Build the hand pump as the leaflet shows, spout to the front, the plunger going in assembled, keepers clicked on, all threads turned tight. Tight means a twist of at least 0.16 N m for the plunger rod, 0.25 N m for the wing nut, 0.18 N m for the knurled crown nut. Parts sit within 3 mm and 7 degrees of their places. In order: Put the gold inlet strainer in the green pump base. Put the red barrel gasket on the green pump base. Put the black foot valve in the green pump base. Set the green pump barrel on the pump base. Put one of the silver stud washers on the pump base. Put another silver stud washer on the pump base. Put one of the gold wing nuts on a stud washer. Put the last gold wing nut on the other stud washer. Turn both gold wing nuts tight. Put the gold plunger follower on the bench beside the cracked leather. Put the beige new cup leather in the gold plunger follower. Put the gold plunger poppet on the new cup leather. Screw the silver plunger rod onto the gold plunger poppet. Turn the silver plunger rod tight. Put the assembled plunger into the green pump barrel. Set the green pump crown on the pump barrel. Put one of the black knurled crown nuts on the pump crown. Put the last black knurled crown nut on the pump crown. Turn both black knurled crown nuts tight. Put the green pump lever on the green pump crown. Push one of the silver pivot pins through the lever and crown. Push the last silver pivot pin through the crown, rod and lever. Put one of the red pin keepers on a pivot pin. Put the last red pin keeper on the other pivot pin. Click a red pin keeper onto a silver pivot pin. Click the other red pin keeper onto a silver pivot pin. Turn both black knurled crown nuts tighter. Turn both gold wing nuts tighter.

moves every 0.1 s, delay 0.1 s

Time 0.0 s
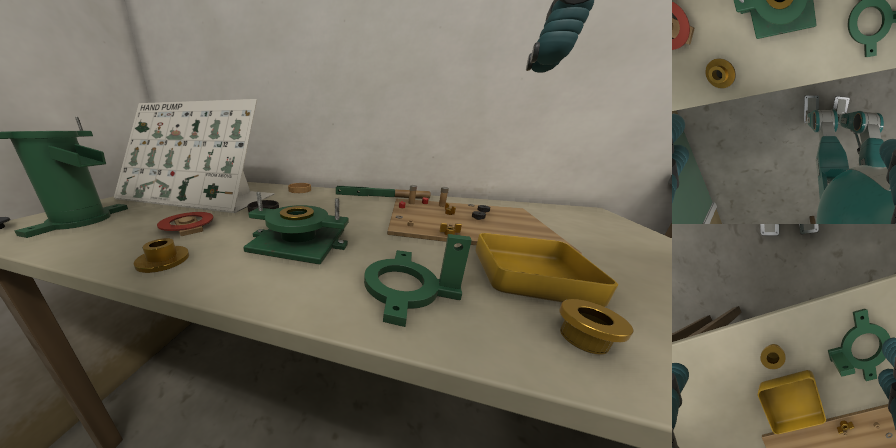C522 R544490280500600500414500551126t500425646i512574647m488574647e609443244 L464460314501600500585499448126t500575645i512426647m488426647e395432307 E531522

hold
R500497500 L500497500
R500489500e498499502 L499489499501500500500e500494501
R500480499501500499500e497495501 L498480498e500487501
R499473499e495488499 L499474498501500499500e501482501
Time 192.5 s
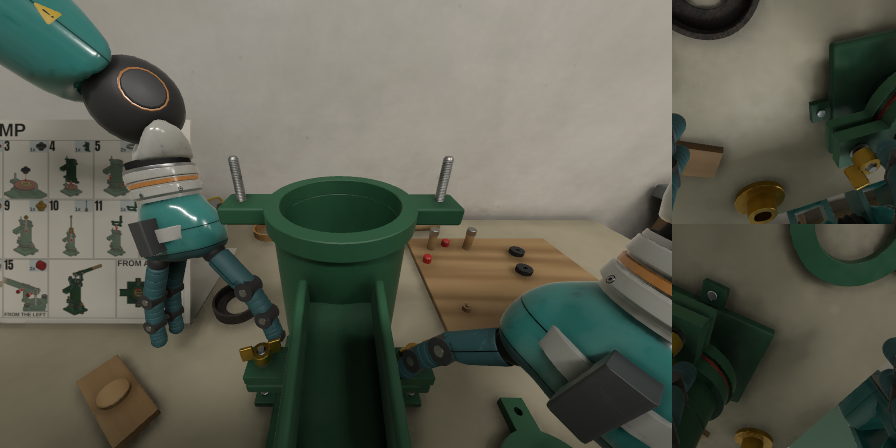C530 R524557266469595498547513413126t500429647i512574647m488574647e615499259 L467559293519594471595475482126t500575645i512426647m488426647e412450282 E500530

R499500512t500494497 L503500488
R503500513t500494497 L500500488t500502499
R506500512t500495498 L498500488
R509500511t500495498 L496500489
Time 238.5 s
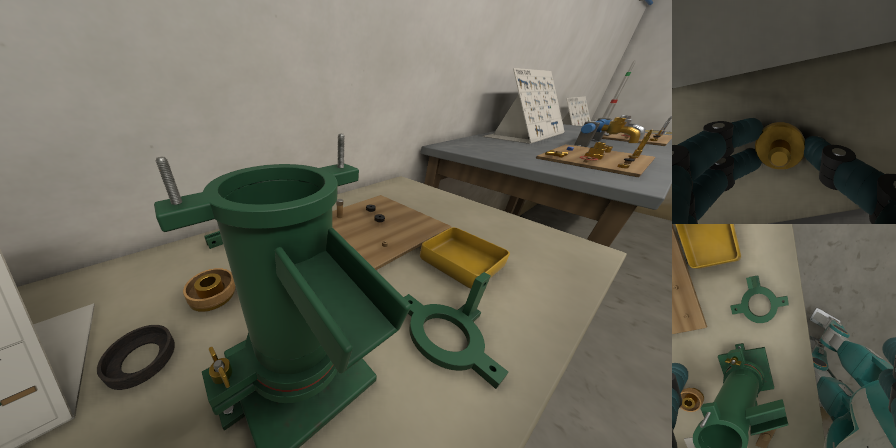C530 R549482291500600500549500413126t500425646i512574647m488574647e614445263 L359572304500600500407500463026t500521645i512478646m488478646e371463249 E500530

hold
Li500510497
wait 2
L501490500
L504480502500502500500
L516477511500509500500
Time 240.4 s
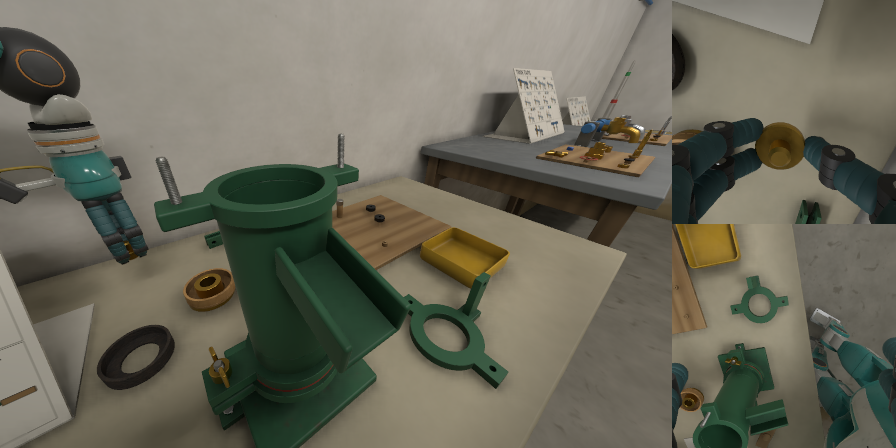C530 R549482291500600500549500413126t500425646i512574647m488574647e614445263 L420555328501600501427500569026t500521645i512478646m488478646e390456270 E500530

L555496493500525500500
L550502493500523499500e524499515
L540509494500519499500
L523515497500511500500
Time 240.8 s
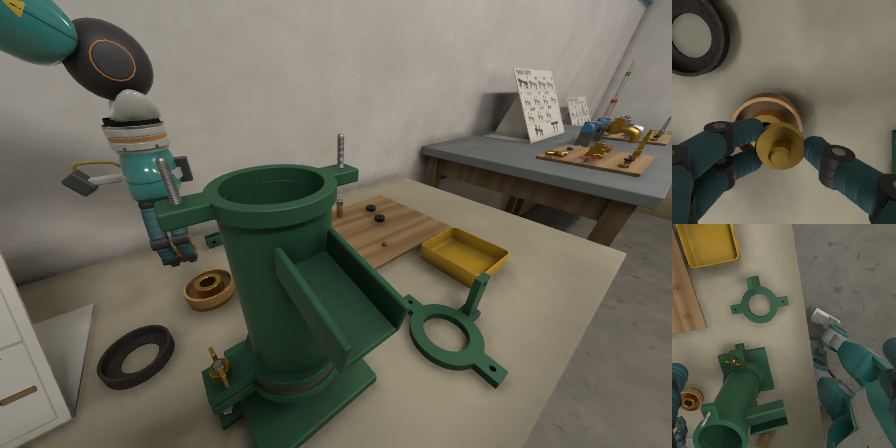C530 R549482291500600500549500413126t500425646i512574647m488574647e614445263 L443555326501600500458500591026t500521645i512478646m488478646e400455277 E500530

L507517499
L500511500
hold
hold
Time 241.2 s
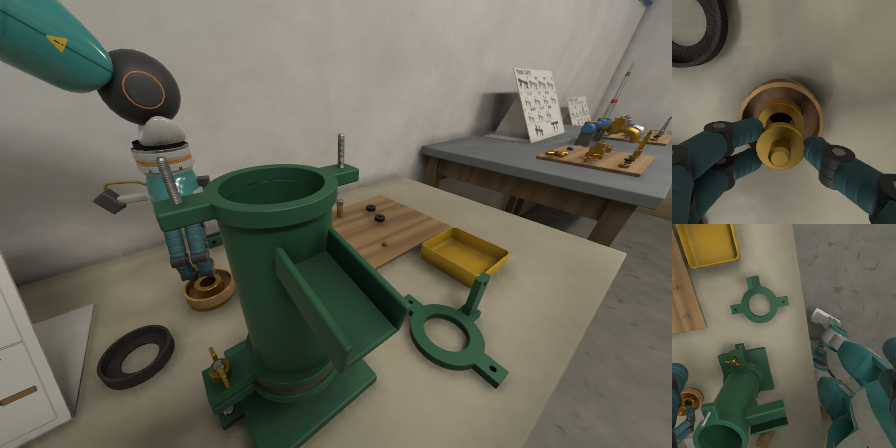C530 R549482291500600500549500413126t500425646i512574647m488574647e614445263 L447560325501600500464500593026t500521645i512478646m488478646e404459280 E500530

hold
hold
L499502500
L500505500499500500500
L500506500
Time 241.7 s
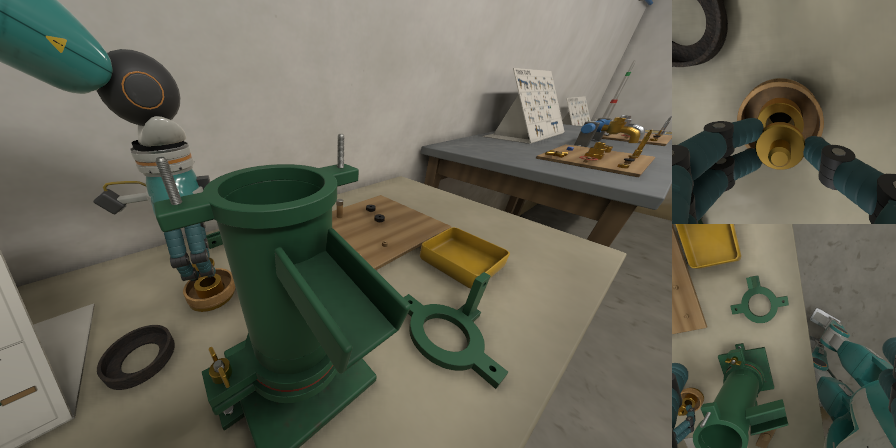C530 R549482291500600500549500413126t500425646i512574647m488574647e614445263 L447561325501600500463500593026t500521645i512478646m488478646e405459280 E500530

L500505500
L500505500499500500500
L501505500
L501504500
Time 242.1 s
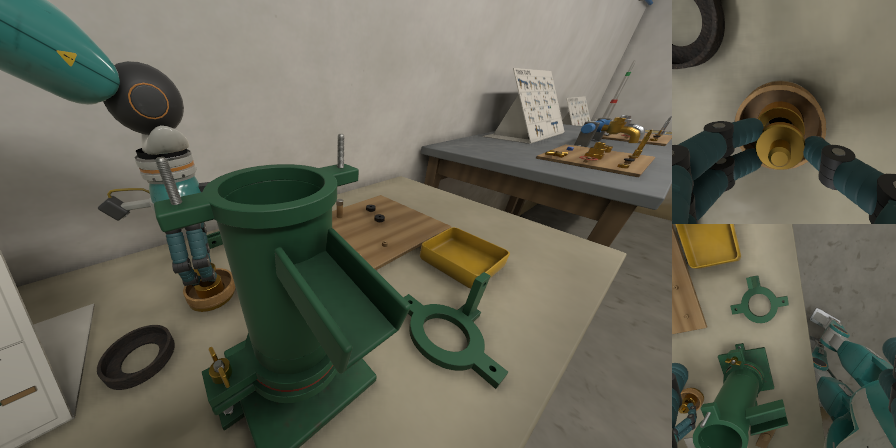C530 R549482291500600500549500413126t500425646i512574647m488574647e614445263 L447563325501600499463501593026t500521645i512478646m488478646e405461280 E500530

L500503500
L499503500
L500504500
L500506500
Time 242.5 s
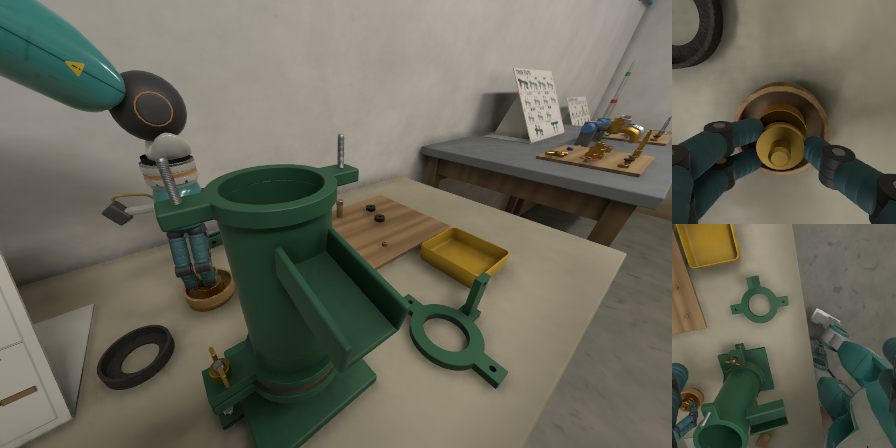C530 R549482291500600500549500413126t500425646i512574647m488574647e614445263 L447565325501600498463502593026t500521645i512478646m488478646e406462281 E500530

L500506500t500489497i500511497m500510497
L500499500
L500497500
hold
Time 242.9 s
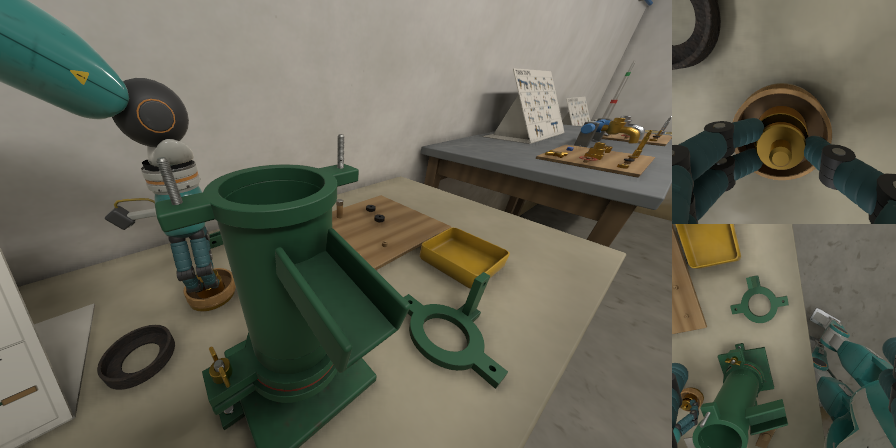C530 R549483291500600500549500413126t500425646i512574647m488574647e614445263 L447566325501600498463502593026t500521645i512479646m488479646e406463281 E500530

hold
hold
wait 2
L500503500
L500505500
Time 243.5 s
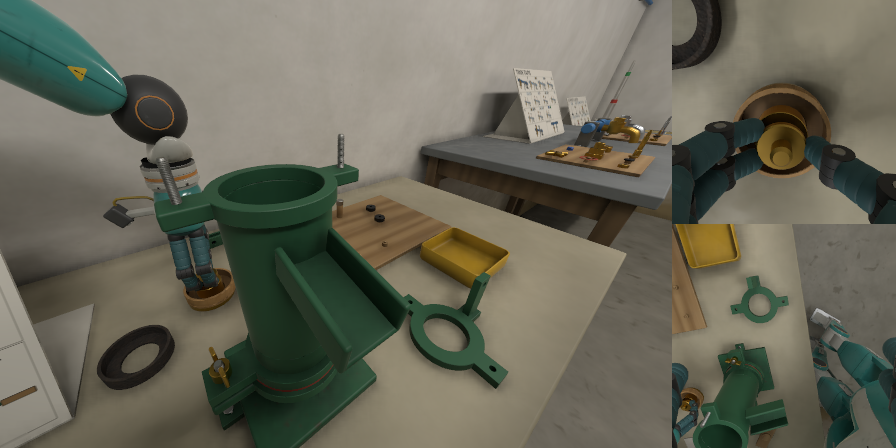C530 R549482291500600500549500413126t500425646i512574647m488574647e614445263 L447566325501600499463502593026t500521645i512479646m488479646e406463281 E500530

L500506500
L500500500
hold
hold
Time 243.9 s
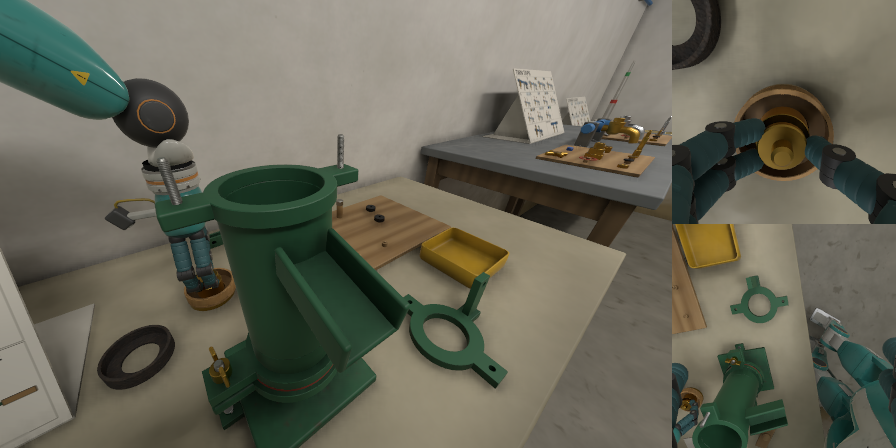C530 R549483291500600500549500413126t500425646i512574647m488574647e614445263 L447566325501600498463502593026t500522646i512479646m488479646e406463281 E500530

hold
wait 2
Lt500492497i500506498m500506498
Lt500498500i500501500m500501500
Lt500501500i500499500m500499500
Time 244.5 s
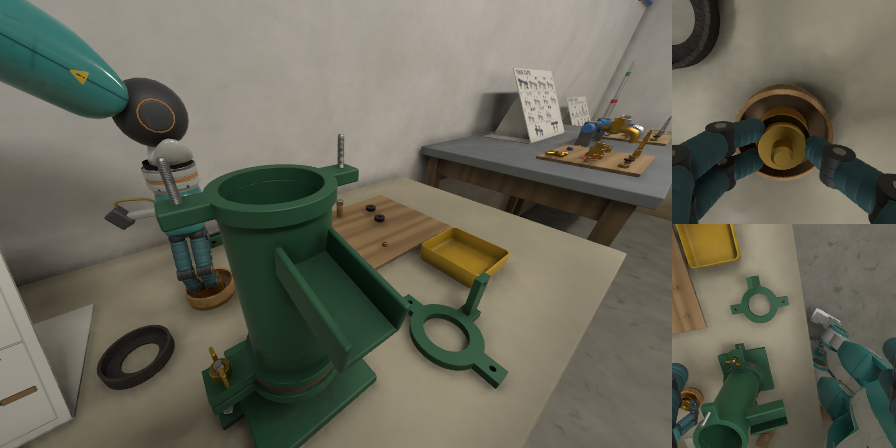C530 R549482291500600500549500413126t500425646i512574647m488574647e614445263 L447566325501600499463502593026t500522646i512479646m488479646e406463281 E500530

Lt500502500i500497500m500497500
Lt500503500i500496500m500496500
Lt500506500i500495500m500495500
Lt500508499i500493500m500493500
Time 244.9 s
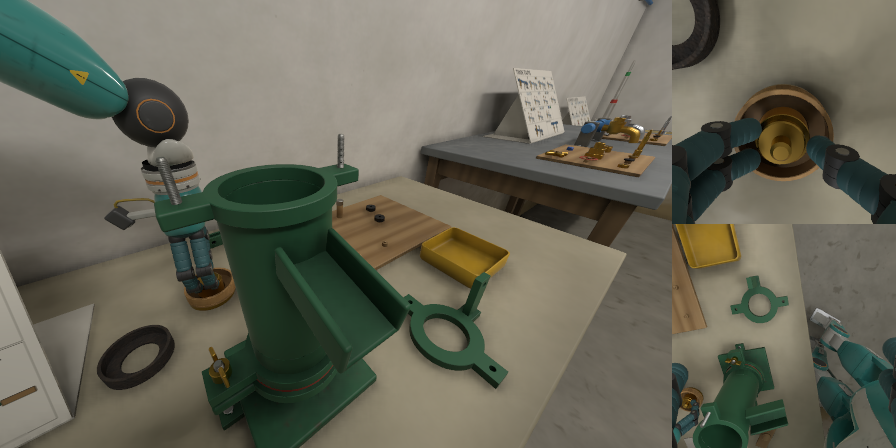C530 R549482291500600500549500413126t500425646i512574647m488574647e614445263 L447566325501600499463502593032t500525646i512476646m488476646e406463281 E500530

Li500494500
hold
Lt500501500
hold
hold
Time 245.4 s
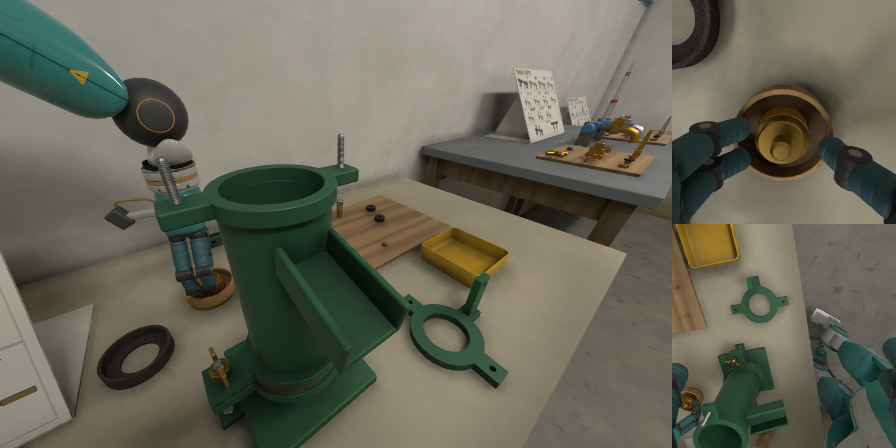C530 R549482291500600500549500413126t500425646i512574647m488574647e614445263 L447566325501600499463502593045t500532645i512470646m488470646e406463281 E500530

L500489500t500499500i500501500
L498477501500498501500t500496500i500503500m500503500
L489466505500488501500t500498500i500501500m500501500
L480461508500478500500t500500501
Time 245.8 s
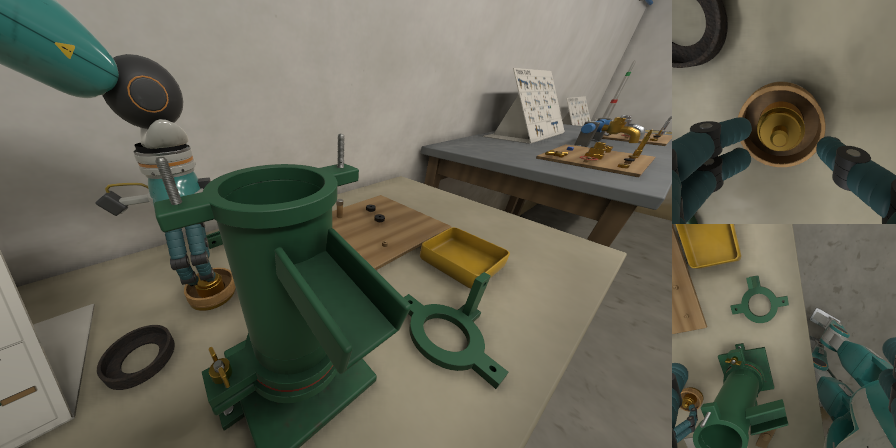C530 R549482291500600500549500413126t500425646i512574647m488574647e614445263 L445557326500600499456501590041t500529645i512471646m488471646e403458279 E500530

L474460511500471500500t500502500i500499500
L470463513500467501500
L468465513500466501500
L466466511500466501500
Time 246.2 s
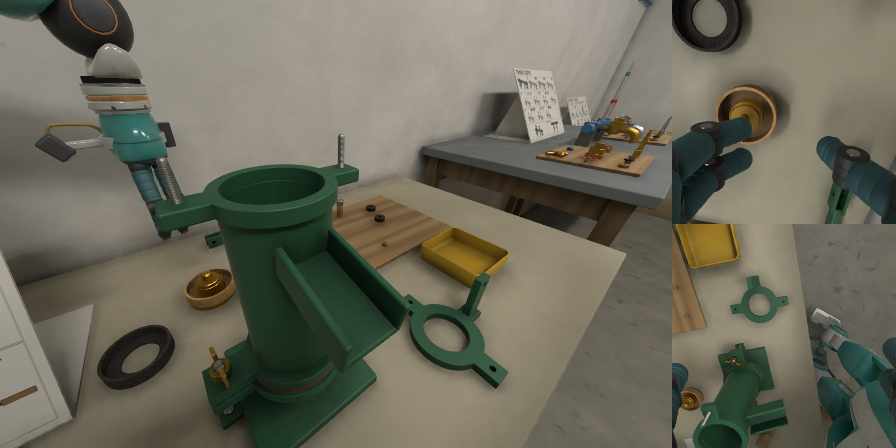C530 R549482291500600500549500413126t500425646i512574647m488574647e614445263 L434542331500600499423501564043t500531645i512470646m488471646e398451275 E500530

L460468505500467501500
L453470498500469501500e481482479
L449474490500474500500e477483474
L448480483500480500500
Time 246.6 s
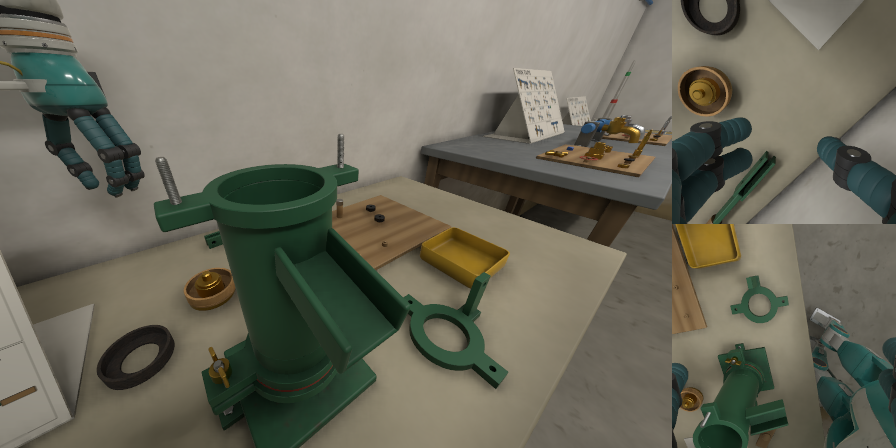C530 R549482291500600500549500413126t500425646i512574647m488574647e614445263 L413527331500600500401500517044t500531645i512470646m488471646e389441265 E500530

L447486476500486501500
L448490472500491501500
L449491470500492500500
L449492471500492500500
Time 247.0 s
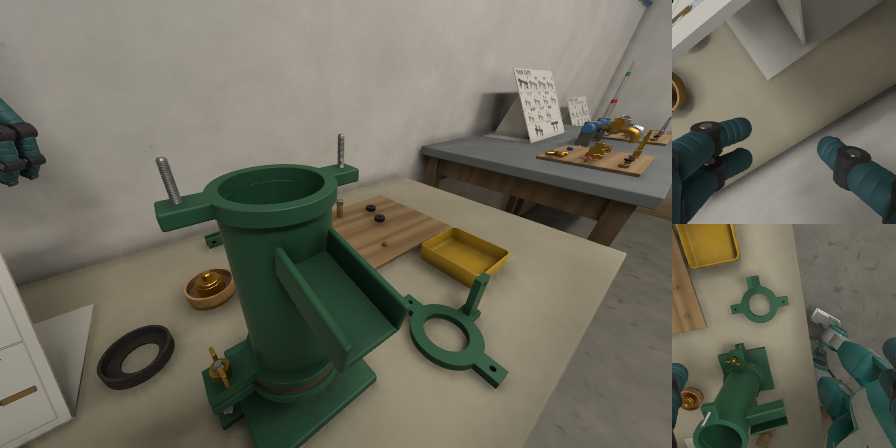C530 R549482291500600500549500413126t500425646i512574647m488574647e614445263 L392522321500600500400500500044t500531645i512470646m488471646e379440253 E500530

L449492471500493500500
L448492471499493501500
L448491471499493501500
L449491471500492500500
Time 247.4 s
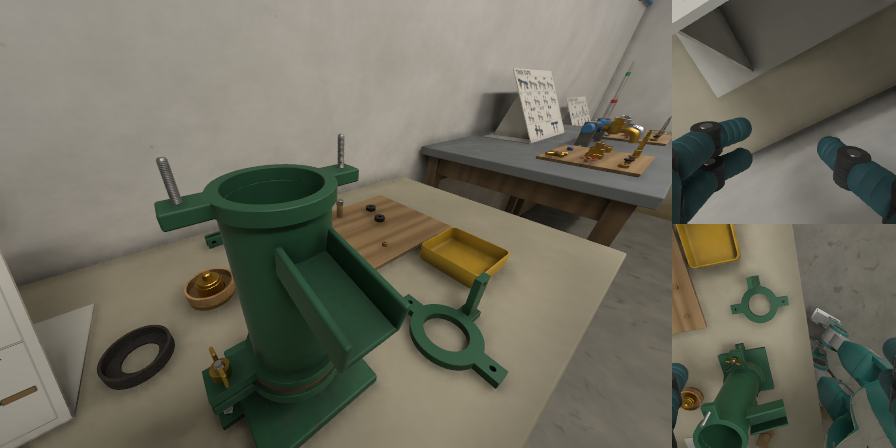C530 R549482291500600500549500413126t500425646i512574647m488574647e614445263 L369518308500600500401500489044t500531645i512470646m488471646e369441236 E500530

L449492471500492500500
L449492471499493500500
L449492471499493500500
L449492471500492501500
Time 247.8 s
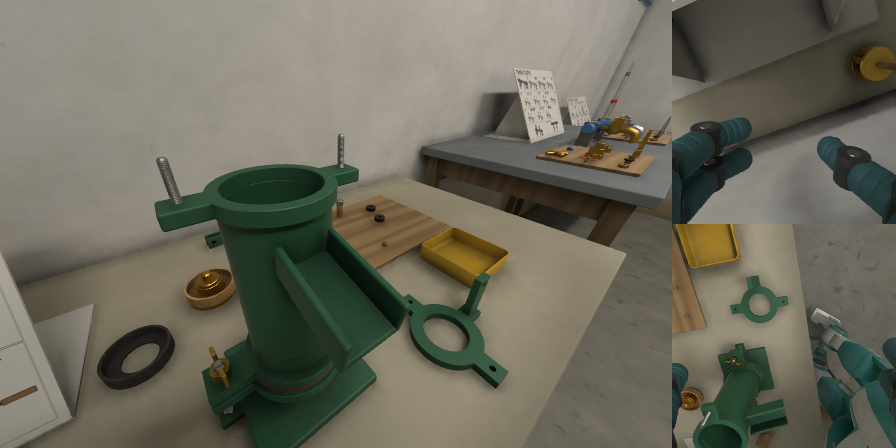C530 R549482291500600500549500413126t500425646i512574647m488574647e614445263 L343514293501600499403501476044t500531645i512470646m488471646e364443222 E500530

L448492470500492501500
L449494471500492500500
L453498473500493500500
L459503477499494501500
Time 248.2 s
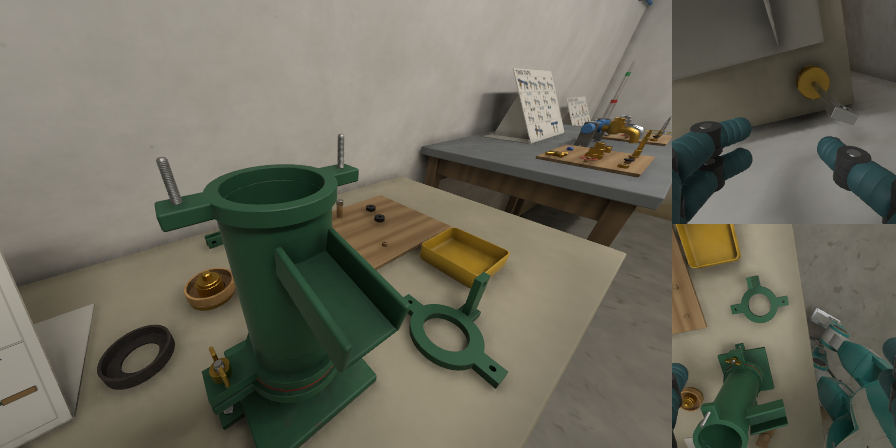C530 R549482291500600500549500413126t500425646i512574647m488574647e614445263 L321512280501600500406501465044t500531645i512470646m488471646e363445219 E500530

L474510486
L490516495500499501500
L498512499
hold
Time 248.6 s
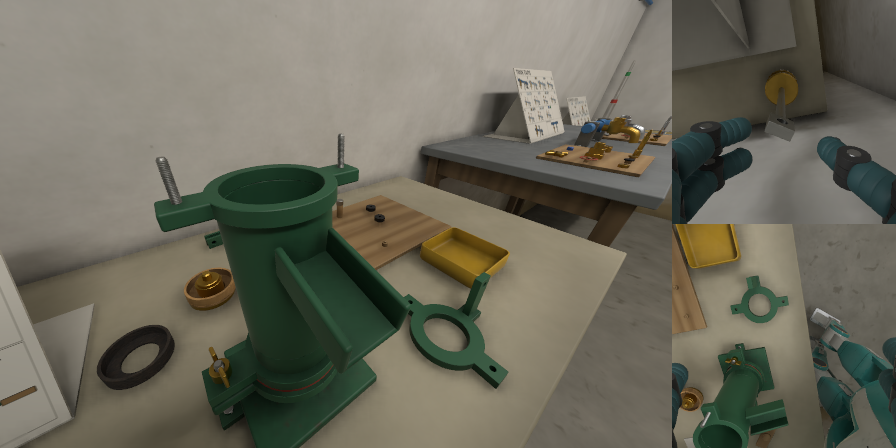C530 R549482291500600500549500413126t500425646i512574647m488574647e614445263 L314516276500600499408500462044t500531645i512470646m488471646e363446221 E500530

hold
hold
hold
L499508501
L499515502500501500500
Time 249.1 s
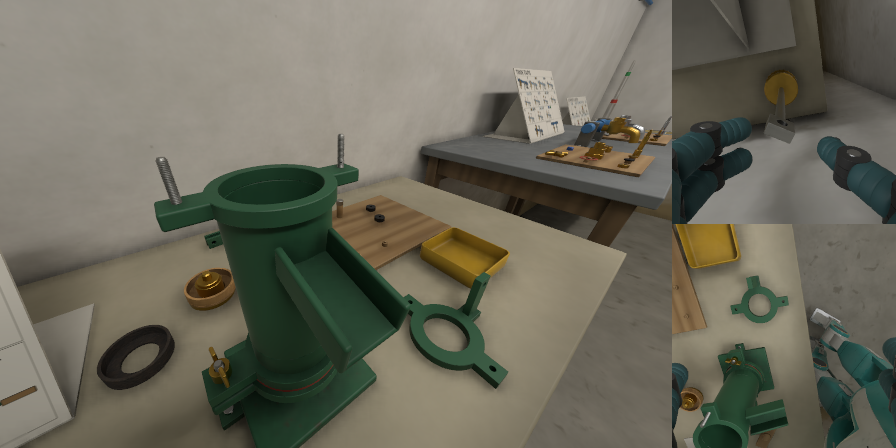C530 R549482291500600500549500413126t500425646i512574647m488574647e614445263 L314517276500600500408500462044t500531645i512470646m488471646e363446221 E500530

L499517502
L499515501
L500508500
hold
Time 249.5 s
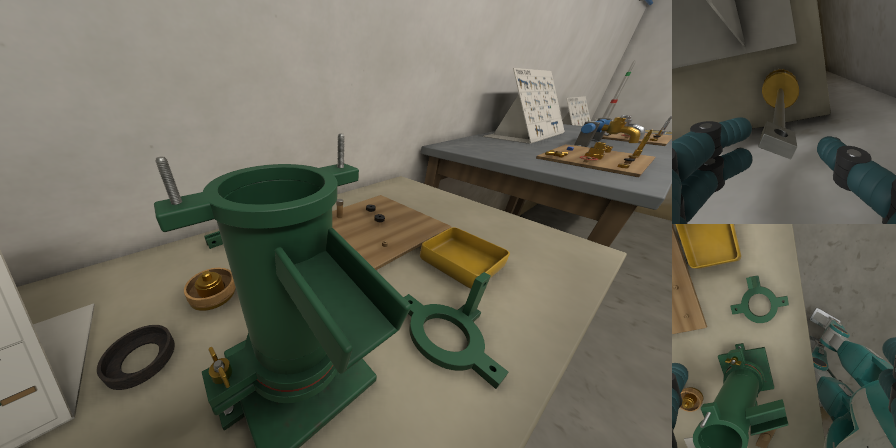C530 R549482291500600500549500413126t500425646i512574647m488574647e614445263 L314524277500600499407499462044t500531645i512470646m488471646e363448223 E500530

hold
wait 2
Lt500495500i500505500m500504500
L500501500
hold
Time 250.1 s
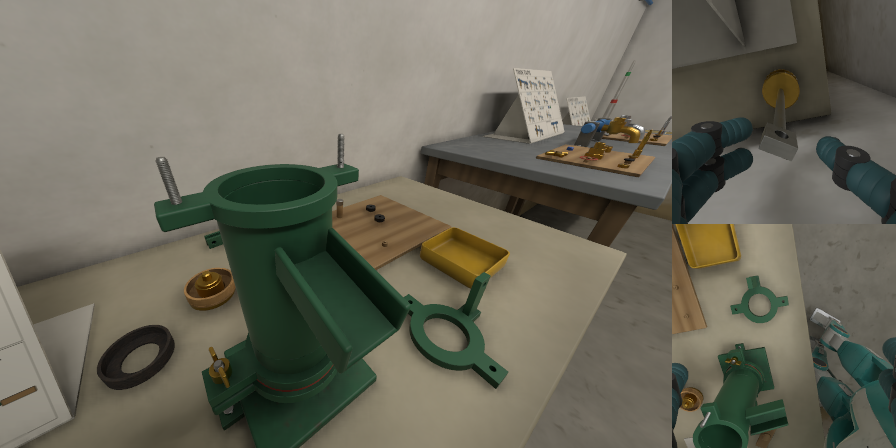C530 R549482291500600500549500413126t500425646i512574647m488574647e614445263 L314524277500600499407500462040t500530645i512472646m488472646e363448223 E500530

L500500500t500495500i500504500m500504500
Lt500495500i500504500m500504500
Li500504500
Lt500495500i500504500m500504500
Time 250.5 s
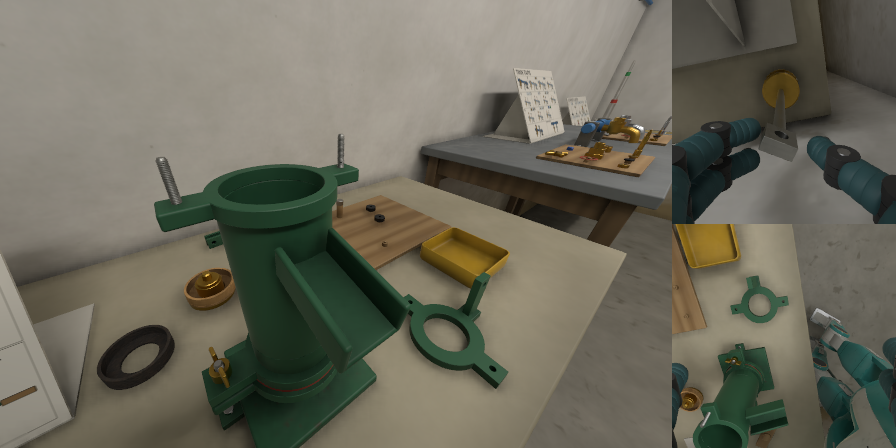C530 R549482291500600500549500413126t500425646i512574647m488574647e614445263 L314524277500600499407500462030t500524645i512477646m488477646e363448223 E500530

Lt500495500i500504500m500504500
Li500504500
Lt500495500i500499500m500504500
Lt500495500i500499500m500504501
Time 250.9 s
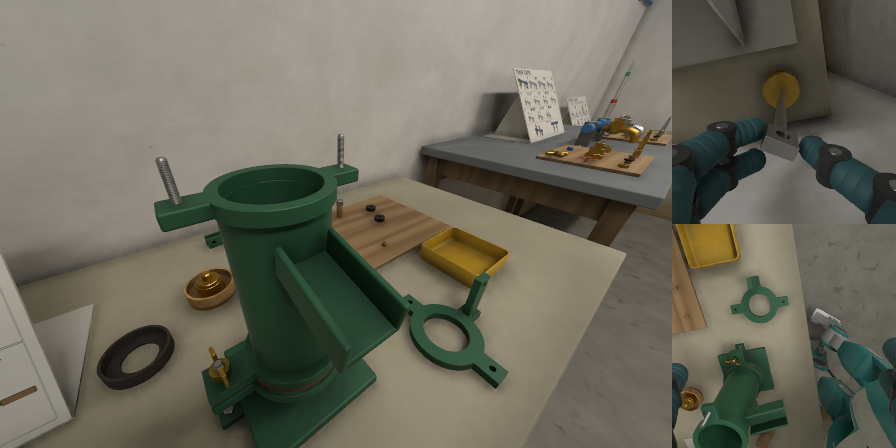C530 R549482291500600500549500413126t500425646i512574647m488574647e614445263 L314524277500600499407500462021t500519645i512480647m488481646e363448223 E500530

hold
Lt500495500m500504500
Lt500495500m500505500
Lt500501500m500506500
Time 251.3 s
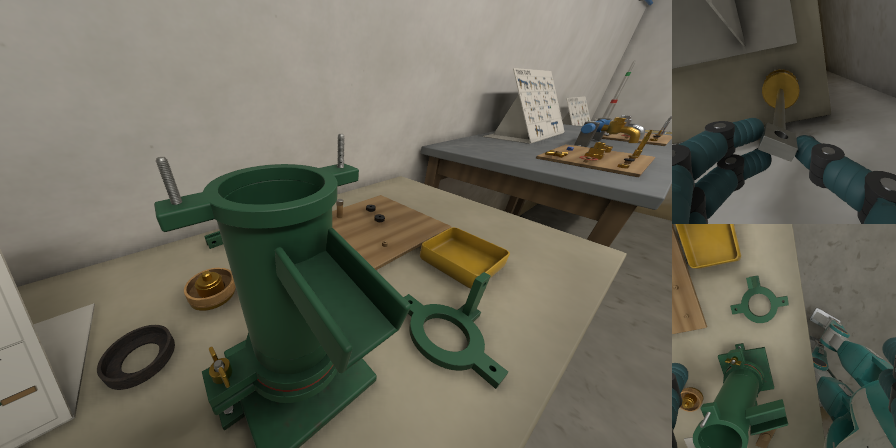C530 R549482291500600500549500413126t500425646i512574647m488574647e614445263 L314524277500600499407499462015t500514646i512478647m488485647e363448223 E500530

hold
Lm500505500
Lm500506500
Lm500506500
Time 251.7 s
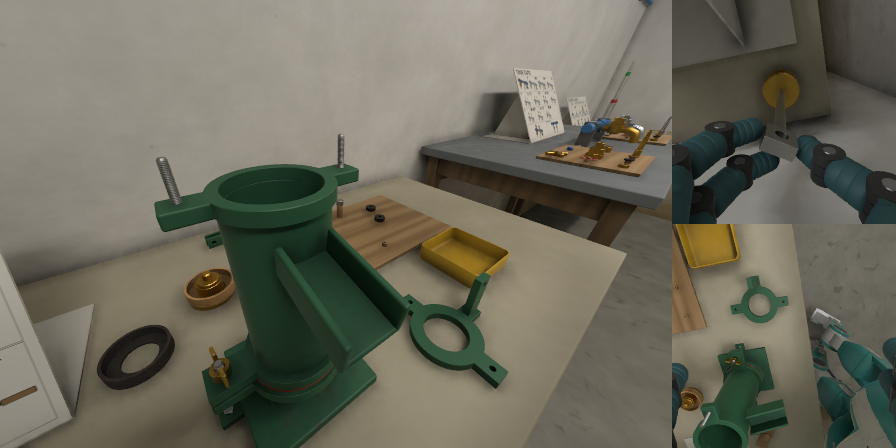C530 R549482291500600500549500413126t500425646i512574647m488574647e614445263 L314524277500600499407500462014t500515646i512478647m488490647e363448223 E500530

Lt500494498i500504499m500504498
Lt500482492i500514496m500511494
Lt500472485i500522492m500518489
Lt500476486i500522491m500515491
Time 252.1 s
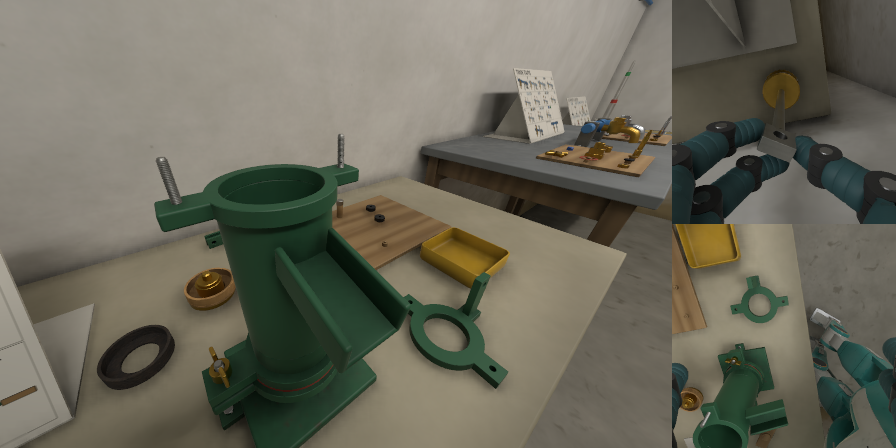C530 R549482291500600500549500413126t500425646i512574647m488574647e614445263 L314524277500600499407500462005t500511644i512479646m488499644e363448223 E500530

Lt500477488i500525490m500512494
Lt500478488i500526490
Lt500478487i500527489m500510495
Lt500477487m500510494
Lt500476486i500528488m500511493
Li500529488
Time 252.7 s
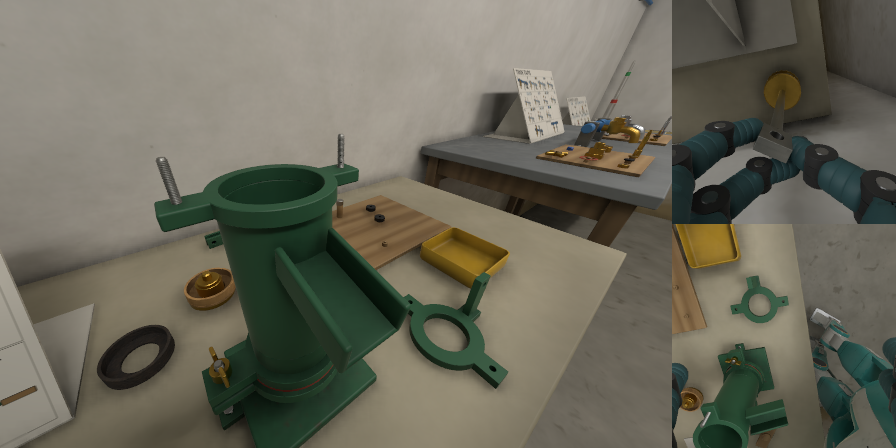C530 R549482291500600500549500413126t500425646i512574647m488574647e614445263 L314524277500600499407500462001t500509644i512479647m488505641e363448223 E500530

Lt500475485i500529487
Lm500511493
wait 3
L501499500
L502497500
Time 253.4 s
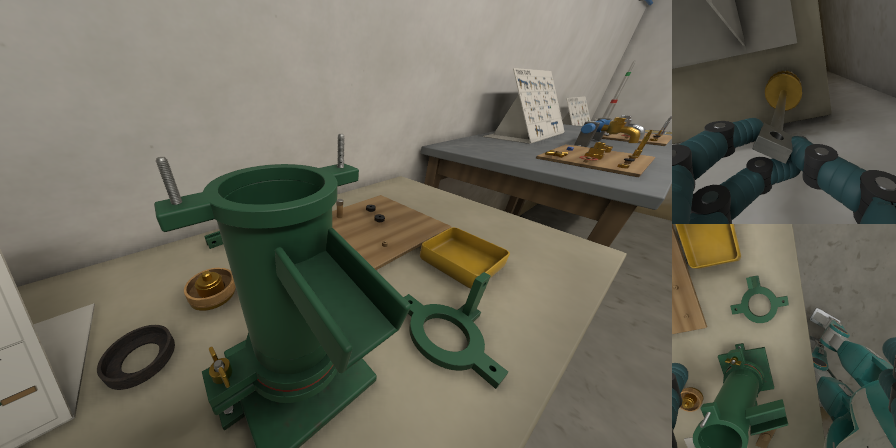C530 R549482291500600500549500413126t500425646i512574647m488574647e614445263 L314524277500600499407500462000t500509644i512479647m488505641e363448223 E500530

L503496500
L505494501
L508491502
L512489505
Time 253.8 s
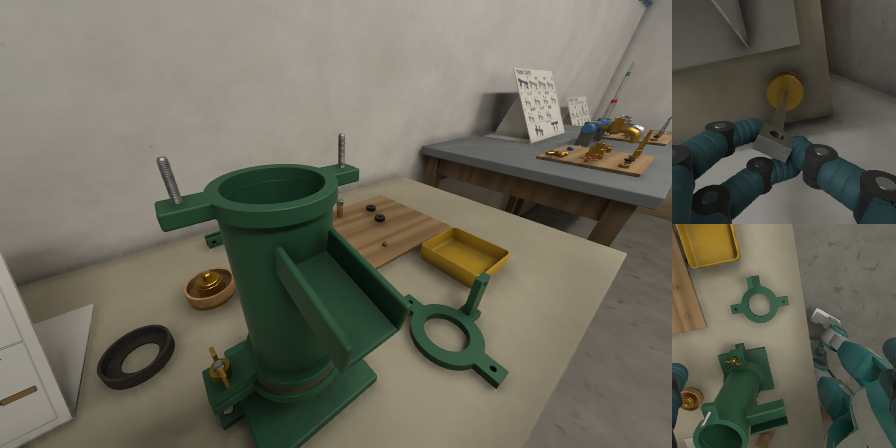C530 R549482291500600500549500413126t500425646i512574647m488574647e615445263 L316522277500600499407500462000t500509644i512479647m488505641e363447222 E500530

L517487508
L523486511
L527486514500499500500
L532487518t500476486i500530486
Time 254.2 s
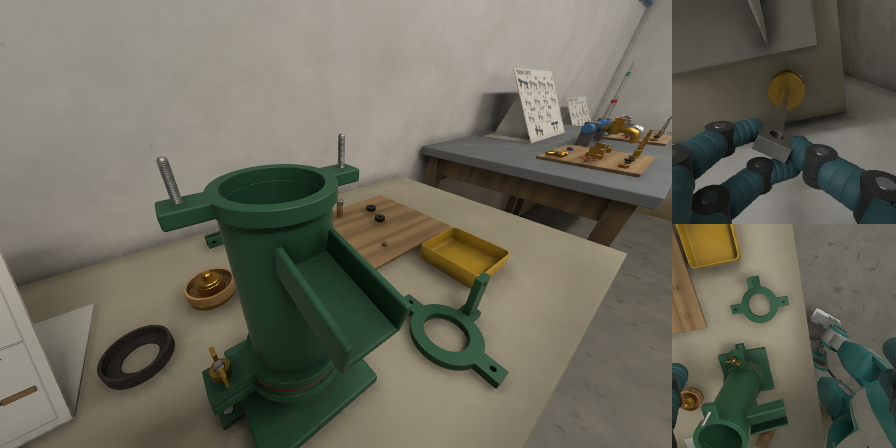C530 R549482291500600500549500413126t500425646i512574647m488574647e615445263 L324517281500600500407500462000t500509644i512479647m488505641e363446218 E500530

L535488522
L538489525
L541489527500499500500e505493514
L543491528
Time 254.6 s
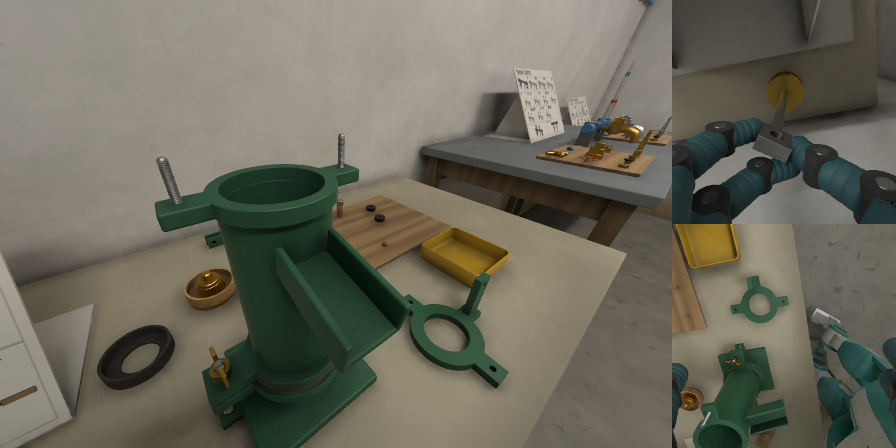C530 R549482291500600500549500413126t500425646i512574647m488574647e615445263 L340513291500600499408499461000t500509644i512479647m488505641e364444220 E500530

L544491529500499499500
L544493529
L545493529500499500500
L546492527
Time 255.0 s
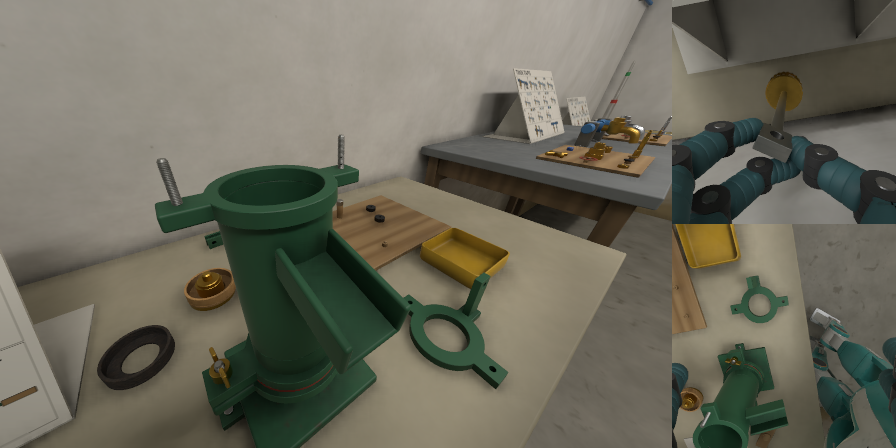C530 R549483291500600500549500413126t500425646i512574647m488574647e614445263 L359510304500600499408500460000t500509644i512479647m488505641e367442229 E500530

L546492525e512492525
L547492522500499499500e514490524
L548492520e514492523
L549492518500499500500e516490522
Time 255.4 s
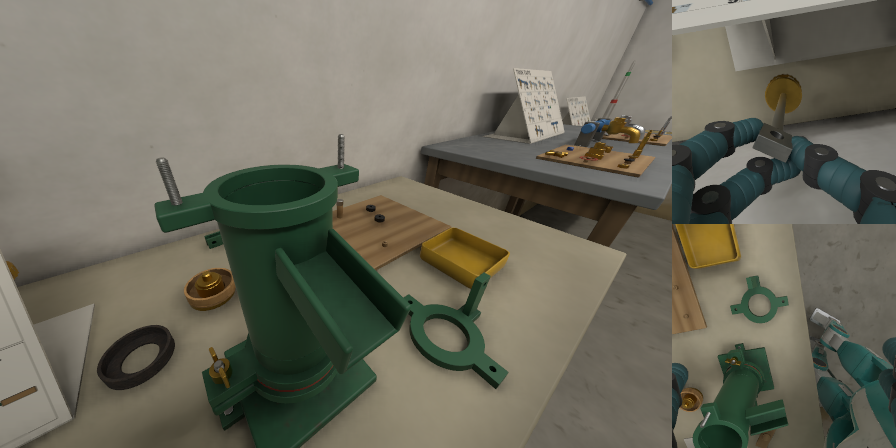C530 R549483291500600500549500413126t500425646i512574647m488574647e614445263 L380507315500600499409500459000t500509644i512479647m488505641e372438240 E500530

L550493515500499500500
L551491513
L552492510500499500500
L551493509
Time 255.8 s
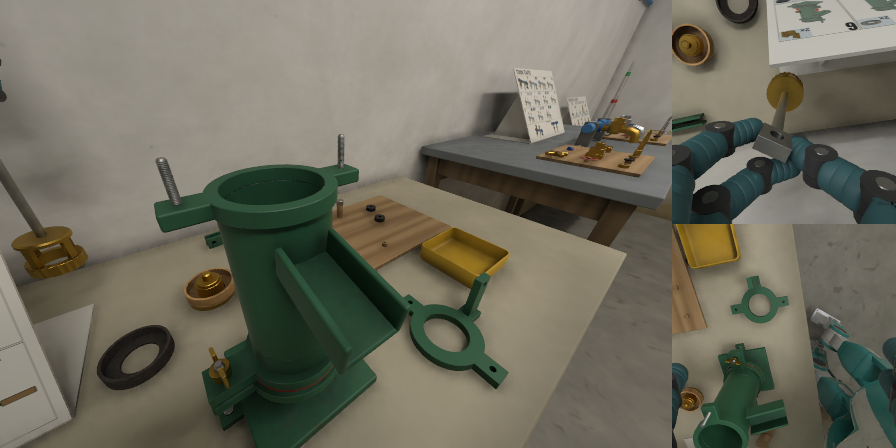C530 R549482291500600500549500413126t500425646i512574647m488574647e614445263 L403504321500600499410499457000t500509644i512479647m488505641e379435249 E500530

L550494507500499499500
L548497505
L546499504500499500500
L542501504e522494517
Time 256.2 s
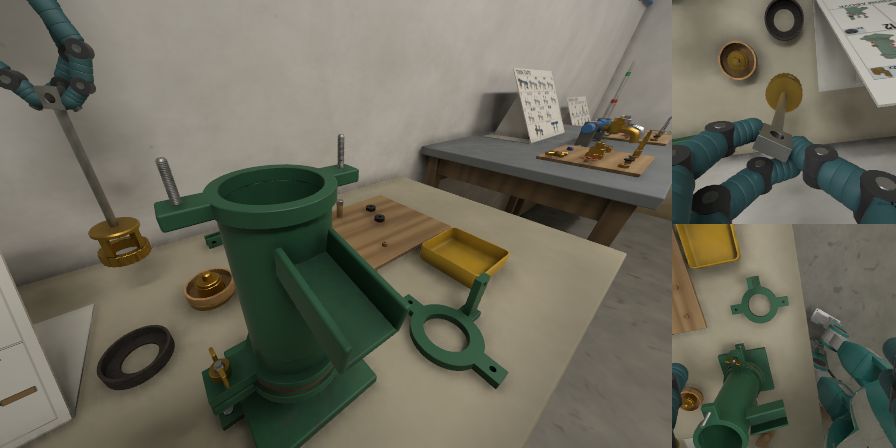C530 R549482291500600500549500413126t500425646i512574647m488574647e614445263 L425502324500600499410500456000t500509644i512479647m488505641e388432258 E500530

L537503503t500477487i500531485e520496515
L530505502e517497512
L525506501500499499500e514500511
L519506502
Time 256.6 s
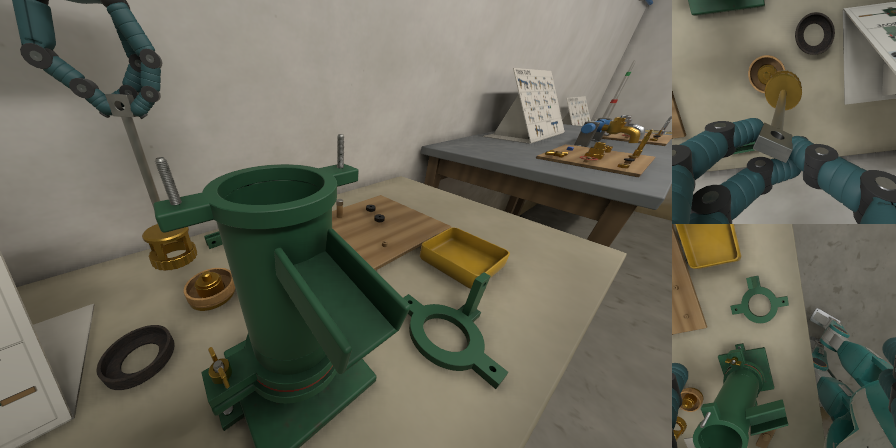C530 R549482291500600500549500413126t500425646i512574647m488574647e614445263 L440505325500600498410499455000t500510644i512479646m488505641e396430265 E500530

L513506501
L509504501
L505503500
L503502500
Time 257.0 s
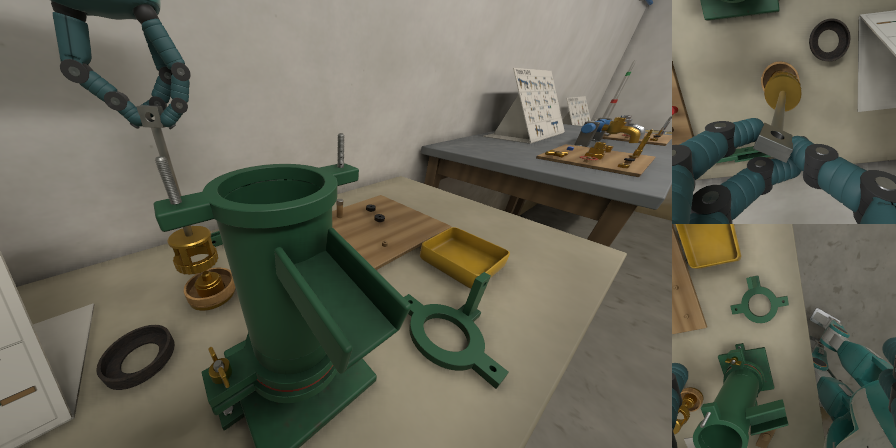C530 R549482291500600500549500413126t500425646i512574647m488574647e614445263 L446507326500600498411500455000t500510644i512479646m488505641e400431269 E500530

L501501500
L500500500
hold
hold
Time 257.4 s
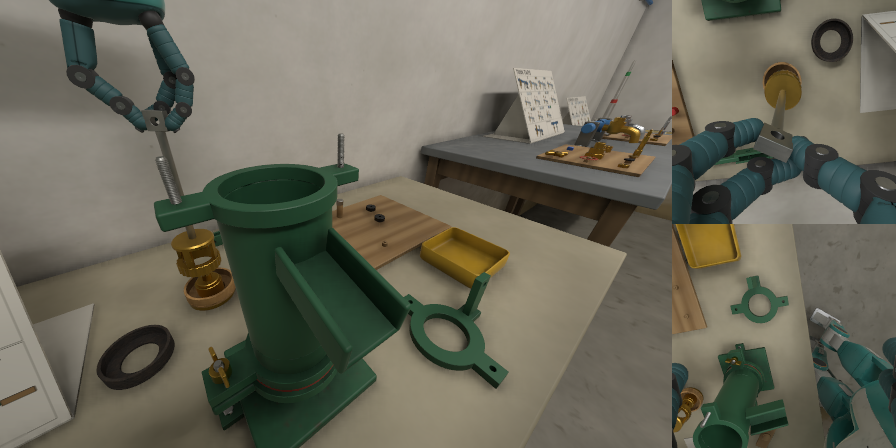C530 R549482291500600500549500413126t500425646i512574647m488574647e614445263 L446508326501600499411500455000t500510644i512479646m488505641e401432269 E500530

L500498499500500501500
hold
hold
L501500500
